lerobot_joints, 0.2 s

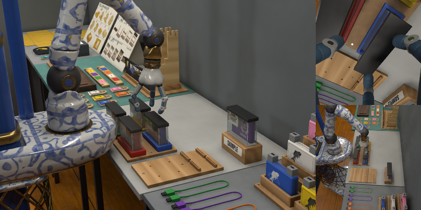R joints -5 9 -7 132 2 45 -3, 354 -11 157, -10 0 -100, 100 0 -10, 77, tips 0 -47 147, 41 23 147, -40 23 147. Torso joints 548. Base. Camera -230 -1540 780, 35 87 -35, 92 -39 -4
{"j1.pos": -4.8, "j2.pos": 8.8, "j3.pos": -7.4, "j4.pos": 132.2, "j5.pos": 1.6, "j6.pos": 44.7, "j7.pos": -3.4, "grip.pos": 54, "thumb_x.pos": 0.0, "thumb_y.pos": -46.8, "thumb_z.pos": 146.9, "index_x.pos": 40.6, "index_y.pos": 23.1, "index_z.pos": 147.2, "middle_x.pos": -40.1, "middle_y.pos": 23.2, "middle_z.pos": 147.0, "t1.pos": 548.3, "forward.pos": 0.0, "left.pos": 0.0, "turn_left.pos": 0.0}

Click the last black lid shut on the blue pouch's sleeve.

{"j1.pos": -9.6, "j2.pos": 7.3, "j3.pos": -4.5, "j4.pos": 130.9, "j5.pos": 1.1, "j6.pos": 46.0, "j7.pos": 4.1, "grip.pos": 56, "thumb_x.pos": 0.0, "thumb_y.pos": -47.8, "thumb_z.pos": 146.9, "index_x.pos": 41.5, "index_y.pos": 23.6, "index_z.pos": 147.2, "middle_x.pos": -41.8, "middle_y.pos": 24.5, "middle_z.pos": 147.0, "t1.pos": 548.3, "forward.pos": 0.1, "left.pos": 0.0, "turn_left.pos": 0.0}
